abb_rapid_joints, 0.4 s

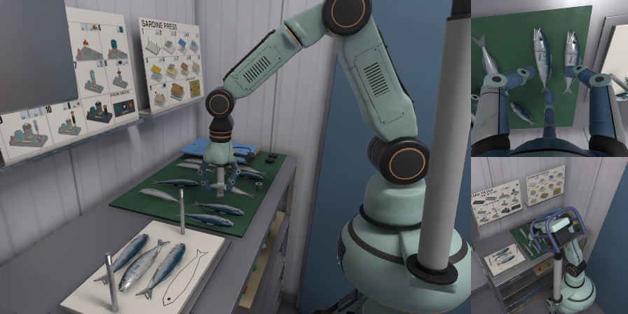R joints -14 16 111 -2 45 -41, 423 107 986, 0 1 -100, 55 83 1, 52, tips 0 -34 146, 30 17 147, -29 17 147. Torso joints 280. Base. Camera 123 815 1381, 31 -88 -36, -94 -35 4
MoveAbsJ [-13.9,16.4,110.8,-2.1,45.2,-41.3], vmax, fine, tool0;
g_MoveTo 52.3;
Set_thumb [0.0,-34.4,146.5];
Set_index [29.9,16.8,146.7];
Set_middle [-29.2,17.1,146.8];
Set_torso [280.3];
Set_base [0.0,0.0,0.0];

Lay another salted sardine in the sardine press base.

MoveAbsJ [-1.2,18.6,109.1,-0.1,44.5,-78.6], vmax, fine, tool0;
g_MoveTo 52.2;
Set_thumb [0.0,-34.2,146.4];
Set_index [29.7,16.6,146.7];
Set_middle [-29.1,17.1,146.9];
